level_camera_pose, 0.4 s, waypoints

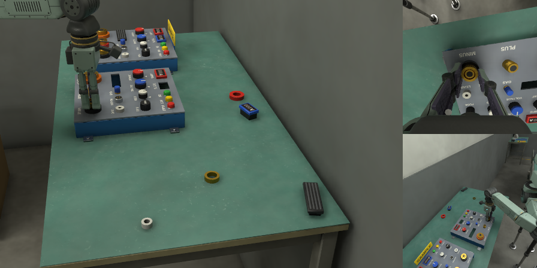R -274 580 1117, 0 100 0, -5 0 100, 32. Base. Camera 664, 0 52 85, 100 -1 0
R432645529500600500495500600032 B500500500

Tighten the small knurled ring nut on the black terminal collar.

R431645529500600500573500569001
